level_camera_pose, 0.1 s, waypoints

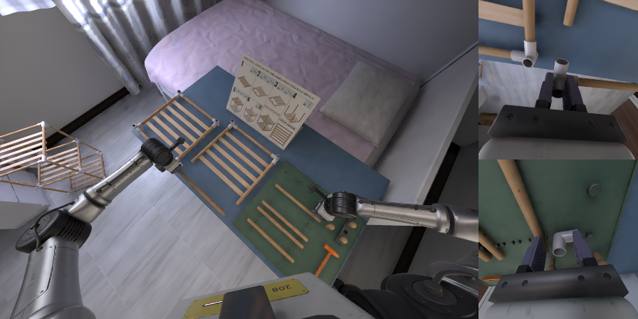R 359 741 53, 0 100 0, 67 0 75, 48. L -298 695 234, 1 100 -1, 75 -1 -66, 20. Base. Camera 784, 0 93 36, 100 0 0
R590685263500600500567500575048 L426674309501600499575499434020 B500500500

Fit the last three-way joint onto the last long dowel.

R590686263500600500567500575034 L426674308501600499575499434000
